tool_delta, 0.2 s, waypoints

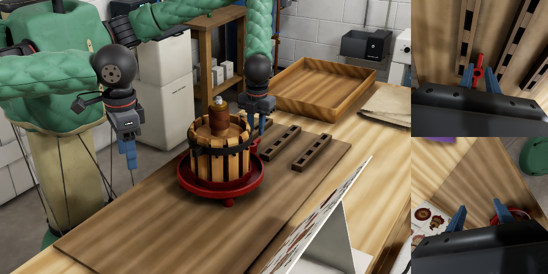R -190 514 842, 0 100 0, -41 0 91, 62. L 140 693 1272, 0 100 1, 82 0 -57, 26. Camera 1629, -2 49 87, 100 3 0

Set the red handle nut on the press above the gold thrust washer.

R500500500500500500500 L499501514499500499500
